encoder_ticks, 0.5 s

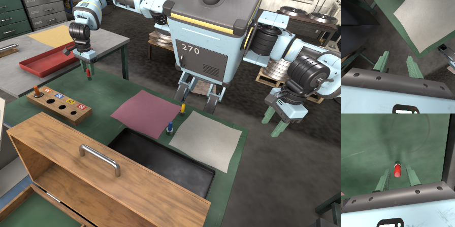R joints 76 97 -65 116 86 -70 22, 352 -507 52, 0 1 -100, -1 -100 -1, 42. L joints 118 79 -77 124 96 -99 -7, 398 378 197, 1 -1 -100, -79 -62 0, 50. Torso joints 360. Base. Camera 971 252 634, -68 -28 -68, -47 87 11
2910,3146,1303,3368,3025,1251,2298,42,3390,2952,1174,3463,3138,927,1974,50,360,0,0,2048

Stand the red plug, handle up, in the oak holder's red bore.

2909,3146,1302,3368,3024,1254,2298,1,3390,2952,1174,3463,3138,927,1974,50,360,0,0,2048
